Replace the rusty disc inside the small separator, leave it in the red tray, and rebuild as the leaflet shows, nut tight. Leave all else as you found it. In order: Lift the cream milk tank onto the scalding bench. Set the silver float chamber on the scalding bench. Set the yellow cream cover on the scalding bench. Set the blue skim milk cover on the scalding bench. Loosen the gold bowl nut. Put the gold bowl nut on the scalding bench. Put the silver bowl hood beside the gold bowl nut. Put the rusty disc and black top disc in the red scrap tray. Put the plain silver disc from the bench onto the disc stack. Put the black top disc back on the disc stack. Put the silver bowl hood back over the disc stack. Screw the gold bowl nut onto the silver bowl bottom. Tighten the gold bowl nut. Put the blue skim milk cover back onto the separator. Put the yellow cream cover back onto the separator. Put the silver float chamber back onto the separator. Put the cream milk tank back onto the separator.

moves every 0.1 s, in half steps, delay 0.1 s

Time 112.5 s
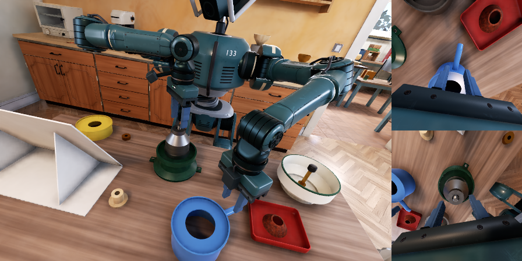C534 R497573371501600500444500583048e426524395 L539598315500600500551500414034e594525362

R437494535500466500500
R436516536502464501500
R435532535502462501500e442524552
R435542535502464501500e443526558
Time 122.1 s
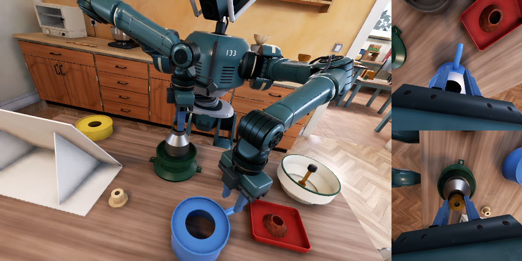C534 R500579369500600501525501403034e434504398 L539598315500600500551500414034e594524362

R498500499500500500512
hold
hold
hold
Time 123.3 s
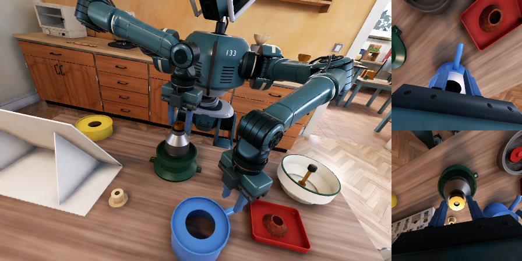C534 R500579369500600502599501484046e431512396 L539598315500600500551500414034e594524362

R500500500501386498500
R500500500501388498500
R500500500501386498500e498516496
R500500500501388498500
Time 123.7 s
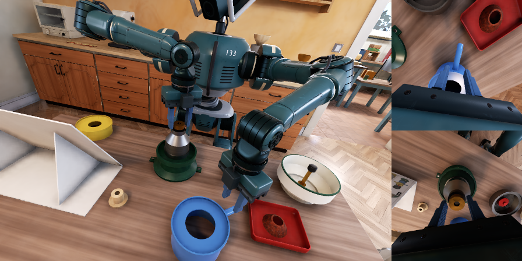C534 R500579369500600501578499563046e430516395 L539598315500600500551500414034e594524362

R500500500503388499500
R500500500503386499500
R501500498501386498500
R500500500501388498500e497514498
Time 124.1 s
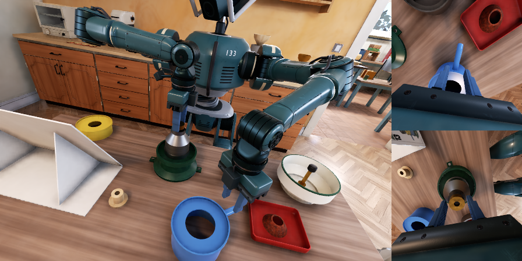C534 R500579369500600502505498600046e429521394 L539598315500600500551500414034e594524362

R502500501501390498500
R502500501500388500500
R500500500500386500500
R500500500501388498500
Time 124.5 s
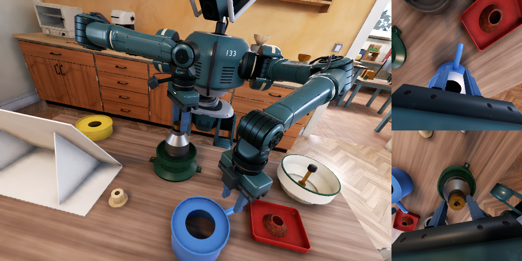C534 R500579369500600501423499564046e429524393 L539598315500600500551500414034e594525362

R500500500503388499500e499510497
R500502500503388499500
R500500500501388498500
R500500500501386498500
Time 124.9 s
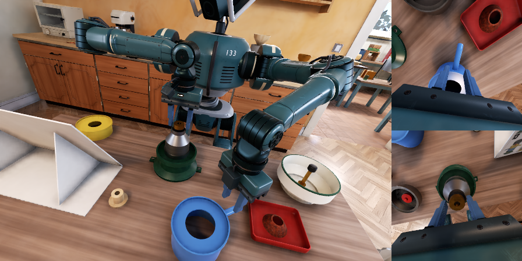C534 R500579369500600502400500496046e429527392 L539598315500600500551500414034e594524362

R500500500500394500500
R500500500500434500500
hold
hold
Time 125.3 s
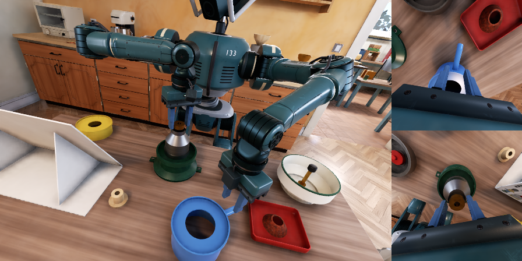C534 R500579369500600502415501448046e429529392 L539598315500600500551500414034e594524362

R500500500500500500460
R500500500500500500460
R500500500500500500460
R500500500500500500464
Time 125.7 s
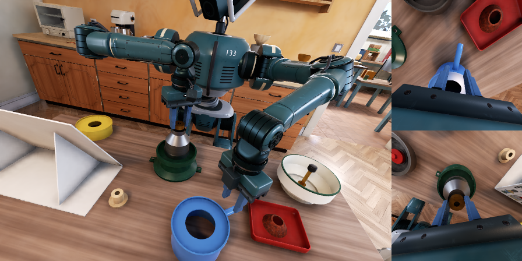C534 R500579369500600501415501448035e429529392 L539598315500600500551500414034e594524362

R500500500500508500500
R500500500500548500500e498488503
R500500500500588500500
R500500500499608502500
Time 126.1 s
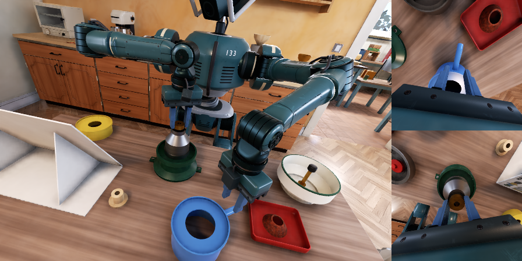C534 R500579369500600502402500479035e429528392 L539598315500600500551500414034e594524362

R500500500499612502500
R500500500499614502500e503482502
R500500500498614503500
R500500500498612503500
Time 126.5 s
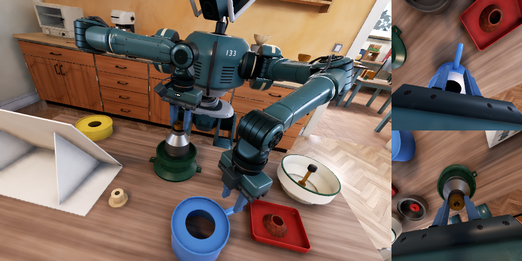C534 R500579369500600502419499558035e429525393 L539598315500600500551500414034e594524362

R500500500499612502500e506482502
R500500500499612502500
R500500500499612502500
R500500500499614502500
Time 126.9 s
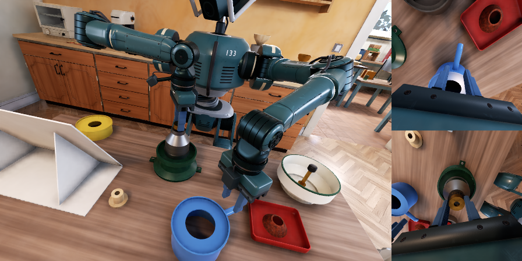C534 R500579369500600501488499599035e429521394 L539598315500600500551500414034e594524362

R500500500499614502500e505478503
R500500500499614502500
R500500500499612502500
R500500500499612502500e507478505
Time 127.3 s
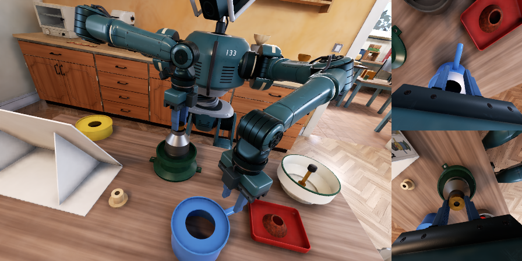C534 R500579369501600502566498575035e430518395 L539598315500600500551500414034e594524362

R498500499498612503500
R498500499498612503500
R498500499498612503500
R498500499498612503500e511474505
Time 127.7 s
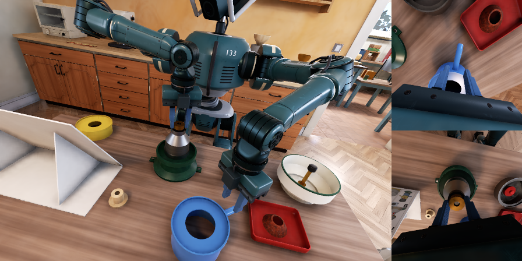C534 R500579369501600502600499503035e430514396 L539598315500600500551500414034e594524362

R498500499499614504500
R498500499499614504500
R498500499501614503500
R498500499501614503500e514470507
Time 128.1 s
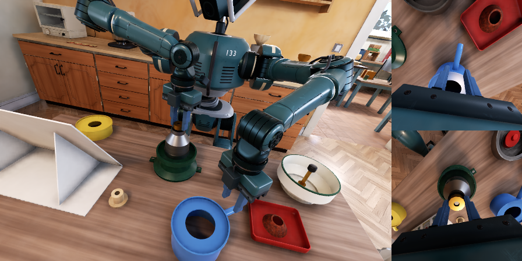C534 R500580369501600502569500428035e432509397 L539598315500600500551500414034e594524362

R498500499499606504500
R498500499501566503500
hold
R498500499500504500500
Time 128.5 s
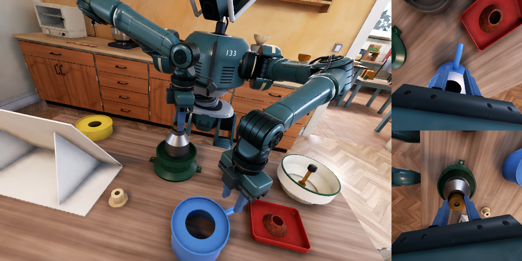C534 R500580369500600502526501403035e434505398 L539598315500600500551500414034e594524362

hold
hold
R498500499502498501511
hold
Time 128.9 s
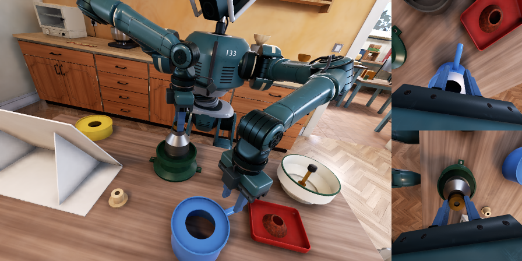C534 R500580369500600502525502403036e434505398 L539598315500600500551500414034e594524362

hold
R500500500500500500500
R502500501500492500500
R502500501500454500500
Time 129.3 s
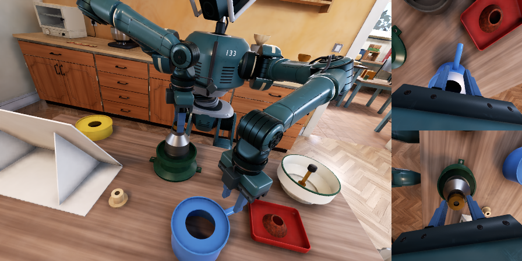C534 R500580369500600502527502404046e434505398 L539598315500600500551500414034e594524362

R500502500500412500500
R500500500501390498500
R500500500501388498500
R500500500501388498500
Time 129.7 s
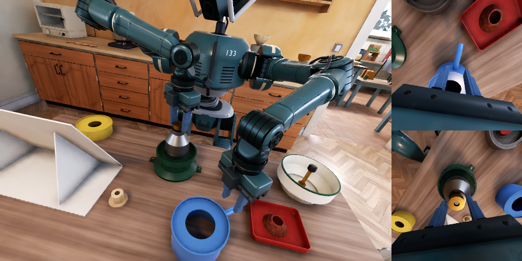C534 R500580369500600502584501446046e432510397 L539598315500600500551500414034e594524362

R500500500501388498500e493518495
R500500500501388498500
R500500500500388500500
R500500500500386500500
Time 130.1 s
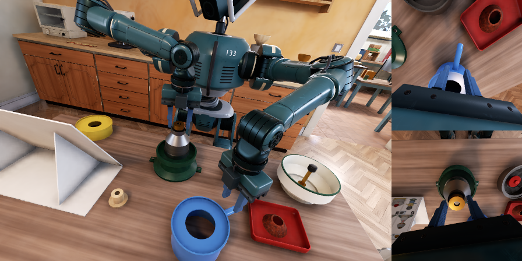C534 R500580369500600501597500526046e430515395 L539598315500600500551500414034e594524362

R502500501503388499500
R500500500503388499500
R500500500501388498500e498516496
R500500500501386498500
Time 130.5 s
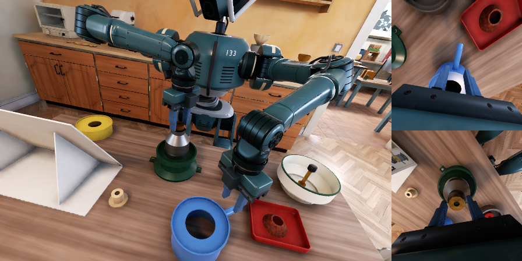C534 R500579369500600502546498589046e430519394 L539598315500600500551500414034e594524362

R502500501501386498500
R500500500501388498500
R500500500501388498500e499512497
R500500500500388500500
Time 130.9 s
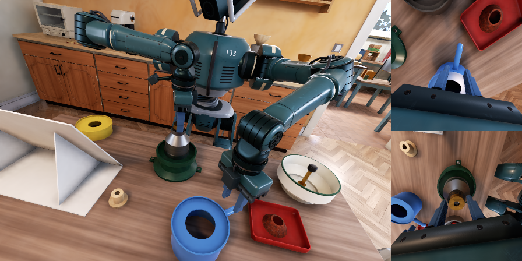C534 R500579369500600502456499590046e429523393 L539598315500600500551500414034e594524362

R500500500500388500500
R500502500503386499500
R500500500503388499500
R500500500501386498500e501508498
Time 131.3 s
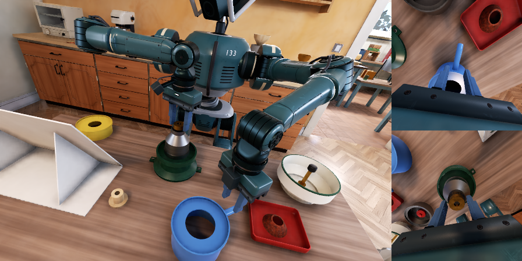C534 R500580369500600502407499537046e429526393 L539598315500600500551500414034e594524362

R500500500501388498500
R500500500501388498500
R500500500501396498500
R500500500500434500500
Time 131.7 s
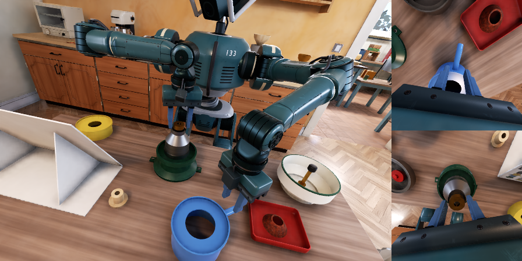C534 R500579369500600502409501458046e429529392 L539598315500600500551500414034e594524362

hold
R500500500500496500500
R500500500500500500460
R500500500500500500460
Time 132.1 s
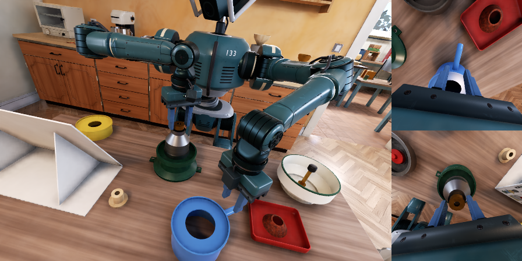C534 R500579369500600502414501448041e429529392 L539598315500600500551500414034e594524362

R500500500500500500460
hold
R500500500500508500500
R500500500499546502500
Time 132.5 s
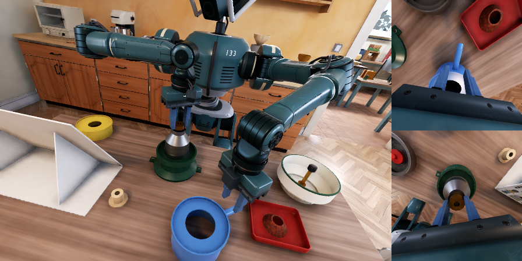C534 R500579369500600501413501450034e429529392 L539598315500600500551500414034e594524362

R500500500499588502500e502488501
R500500500499608502500
R500500500499612502500
R500500500499614502500e503480502
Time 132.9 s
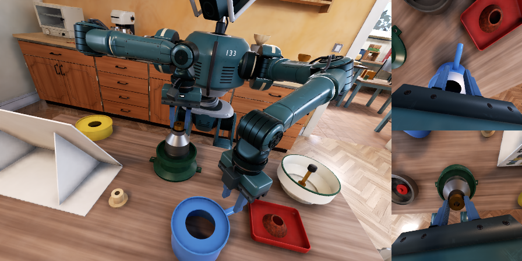C534 R500580369501600502402500520034e429527393 L539598315500600500551500414034e594524362

R500500500499612502500
R500500500498612503500
R500500500499612504500
R500500500501614503500e506480502
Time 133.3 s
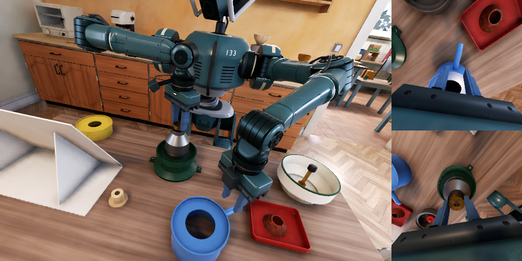C534 R500580369500600501449499586034e429524393 L539598315500600500551500414034e594524362

R500500500499612502500
R500500500499612502500
R500500500501614503500
R500500500499612502500e505480503
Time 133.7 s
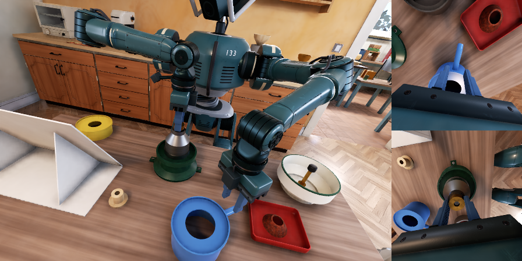C534 R500580369500600502529499596034e429520394 L539598315500600500551500414034e594524362

R500500500499614502500
R500502500499612502500
R500502500499614502500e507478505
R500502500499612502500
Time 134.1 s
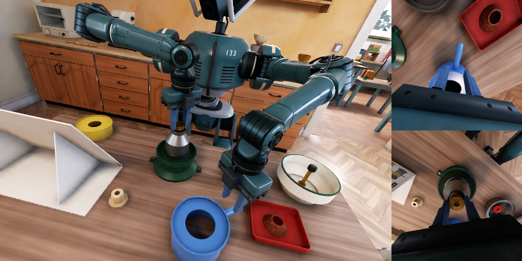C534 R500580369500600502591499542034e430516395 L539598315500600500551500414034e594524362

R498502499498610503500
R498502499498612503500
R498502499498614503500e511472505
R498502499498614503500
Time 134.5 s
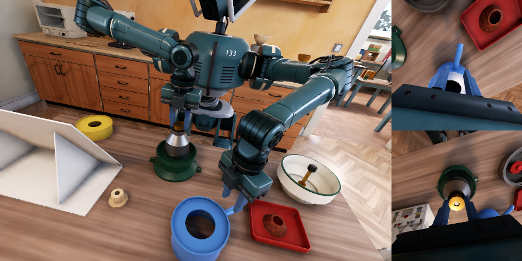C534 R500580369501600502592500462034e431511396 L539598315500600500551500414034e594524362

R498502499499612504500
R498502499501612503500
R498502499501606503500
R498500499501566503500
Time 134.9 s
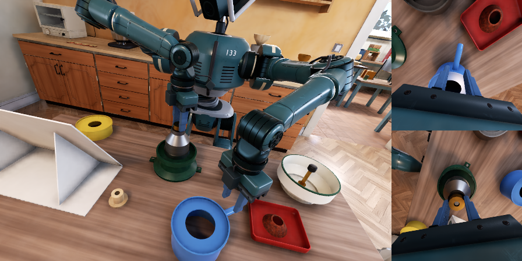C534 R500580369501600501529501404034e433507398 L539598315500600500551500414034e594524362

R498500499501524503500
hold
hold
R498500499502500501512
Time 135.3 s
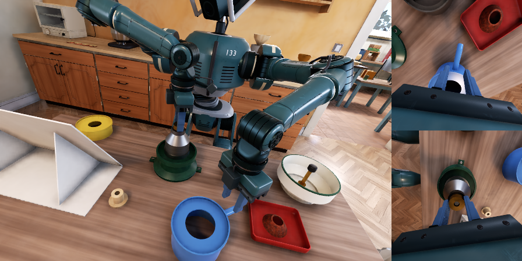C534 R500580369500600501525501403034e433506398 L539598315500600500551500414034e594524362

hold
hold
hold
R502500501500492500500
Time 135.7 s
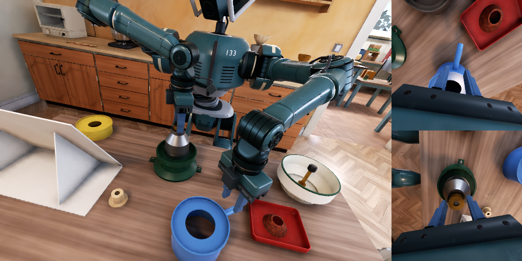C534 R500580369500600502525502403046e433506398 L539598315500600500551500414034e594524362

R500500500500452500500e500504500
R500500500500410500500
R500500500501392498500
R500500500501388498500
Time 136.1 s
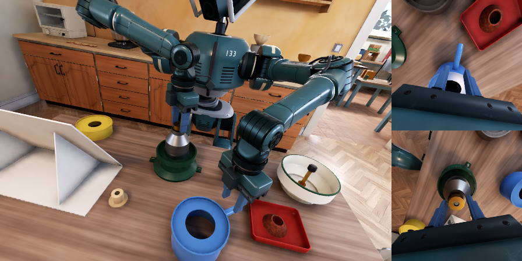C534 R500580369500600502571501430046e432509397 L539598315500600500551500414034e594525362

R500500500501386498500
R500500500500386500500
R500500500500388500500e496516495
R500500500501388498500
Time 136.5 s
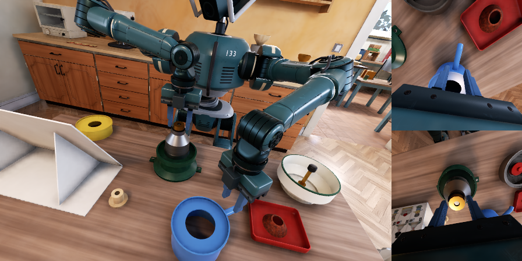C534 R500580369500600501600500506046e431514395 L539598315500600500551500414034e594525362

R500500500503388499500
R500502500501388498500
R501500498501388498500
R502500501501388498500e498514496
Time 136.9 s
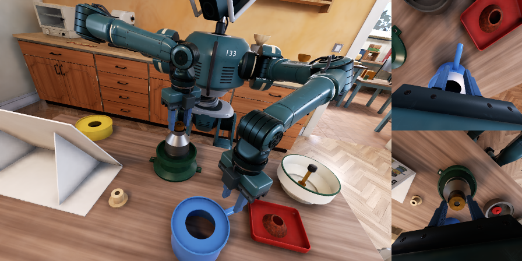C534 R500580369500600502563499578046e430519394 L539598315500600500551500414034e594525362

R502500501500388500500
R500500500500388500500
R500500500503388499500
R500500500503386499500
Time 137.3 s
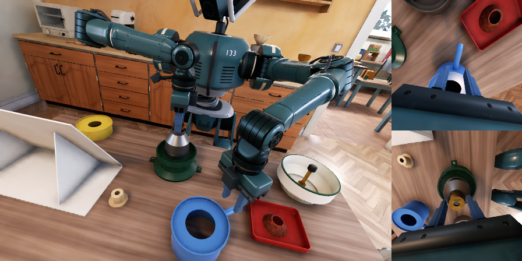C534 R500580369500600502475498597046e429522393 L539598315500600500551500414034e594524362

R500500500501388498500e499512497
R500500500501386498500
R500500500501388498500
R500502500501386498500
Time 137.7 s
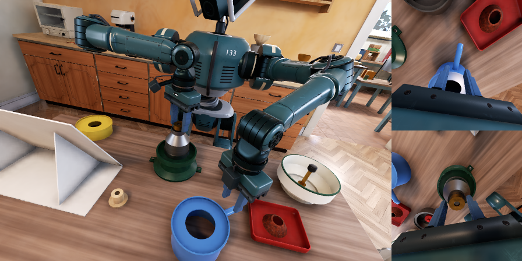C534 R500580369500600502416499555046e429525393 L539598315500600500551500414034e594524362

R500500500501388498500
R500500500500388500500e501508498
R500500500502390501500
R500500500502394501500
